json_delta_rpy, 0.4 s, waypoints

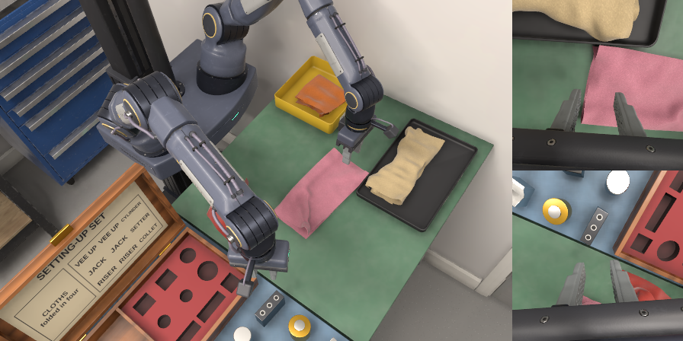R 608 -323 182, 0 0 -100, -87 -50 0, 30. L 556 112 58, -1 -8 -100, -2 -100 8, 40. Camera 889 -548 1091, -41 38 -83, 78 62 -10

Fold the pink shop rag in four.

{"right": {"position": {"x": 0.1, "y": 0.0, "z": -0.1}}, "left": {"position": {"x": -5.3, "y": -1.1, "z": -46.0}, "rotation": {"roll": 0.2, "pitch": -0.9, "yaw": -4.0}, "grip": 0.41}}
